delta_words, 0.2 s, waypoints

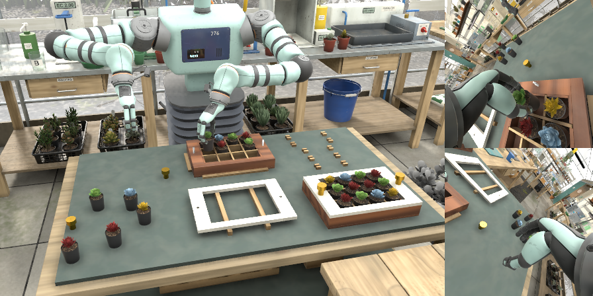R -275 525 1084, 0 100 0, 20 0 -98, 51, tips 13 8 104, 18 71 105, 3 71 105. L -51 599 1132, 0 100 0, 54 0 84, 32, tips 13 -15 105, 17 -60 105, 3 -59 105. Base. Camera 699, 0 49 87, 100 0 0

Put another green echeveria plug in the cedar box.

R right 0 open 1t500500500i500501500m500501500 L right 1 down 11 ccw 1 close 14t500493499i500505499m500501499 B500500500
